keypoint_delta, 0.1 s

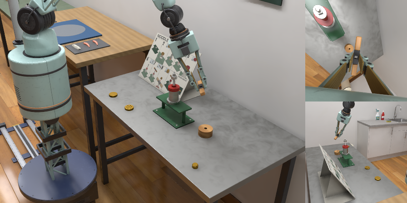R 212 776 1499, 39 91 -15, 92 -39 2, 23. Camera 1030, 0 50 87, 100 1 0

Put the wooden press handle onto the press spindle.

R471474542499499509457521515
